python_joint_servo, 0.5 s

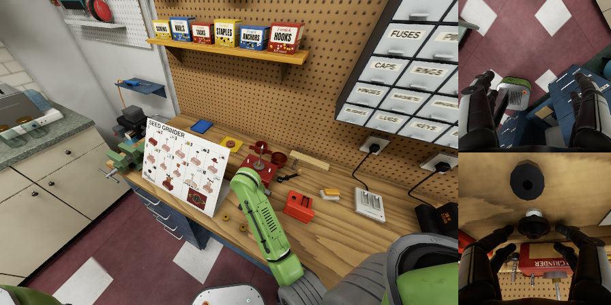R joints -21 -39 79 77 17 -124 6, 475 -165 24, 38 -32 -87, 65 76 0, 68, tips 18 -42 146, 18 42 146, -18 42 147, -18 -42 147. L joints 78 7 87 20 116 152 -133, 179 668 99, 0 0 -100, 99 15 0, 126, tips 18 74 147, 18 -74 147, -18 -74 147, -18 74 147. Torso joints 669. Base. Head -6 44. Camera 112 -6 639, 71 -7 -70, -10 -99 0
right.servo_j([-0.359, -0.677, 1.370, 1.340, 0.299, -2.165, 0.108])
right.gripper.move(0.068)
right.move_thumb(0.018, -0.042, 0.146)
right.move_index(0.018, 0.042, 0.146)
right.move_middle(-0.018, 0.042, 0.147)
right.move_ring(-0.018, -0.042, 0.147)
left.servo_j([1.364, 0.130, 1.520, 0.348, 2.031, 2.656, -2.320])
left.gripper.move(0.126)
left.move_thumb(0.018, 0.074, 0.147)
left.move_index(0.018, -0.074, 0.147)
left.move_middle(-0.018, -0.074, 0.147)
left.move_ring(-0.018, 0.074, 0.147)
torso.move(0.669)
base.move(0.000, 0.000, 0.000)
head.move(-0.100, 0.776)

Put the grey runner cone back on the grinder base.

right.servo_j([-0.358, -0.677, 1.368, 1.339, 0.296, -2.164, 0.105])
right.gripper.move(0.033)
right.move_thumb(0.018, -0.026, 0.146)
right.move_index(0.018, 0.025, 0.146)
right.move_middle(-0.018, 0.024, 0.147)
right.move_ring(-0.018, -0.024, 0.147)
left.servo_j([1.364, 0.129, 1.521, 0.347, 2.031, 2.657, -2.320])
